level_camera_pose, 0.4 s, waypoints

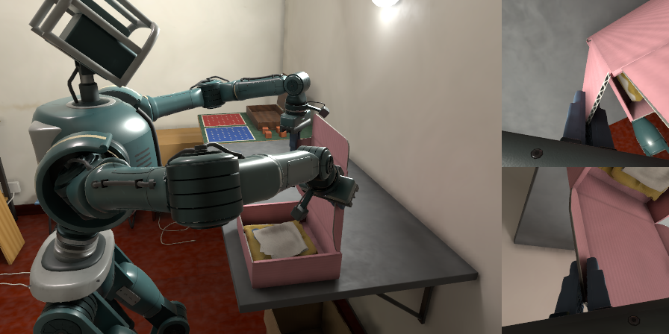R 202 424 766, 42 71 56, -80 0 60, 6. L 135 424 1096, 1 100 1, -55 1 -83, 3. Base. Camera 666, 0 40 92, 100 0 0
R551606442542571556420500560006 L534606524501600501445501417003 B500500500

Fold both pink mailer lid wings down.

R549606444554571545436500577008 L532606521501600501464501407005
